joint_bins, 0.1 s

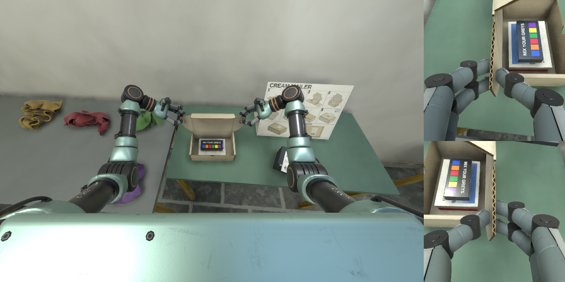R joints 31 12 75 60 -99 4, 588 -152 169, 7 74 -67, 99 2 13, 0, tips 0 -12 144, 12 5 146, -12 3 144. L joints 32 11 75 59 -100 6, 588 144 169, 6 -74 -67, -99 1 -10, 0, tips 0 8 146, 12 -8 146, -12 -7 146. Torso joints 766. Base. Head 0 58. Camera 124 0 713, 53 0 -85, 0 -100 0

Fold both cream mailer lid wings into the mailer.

121 129 140 128 132 141 0 128 128 128 128 128 128 128 128 128 120 129 141 130 133 140 0 128 128 128 128 128 128 128 128 128 128 128 128 128 128 128
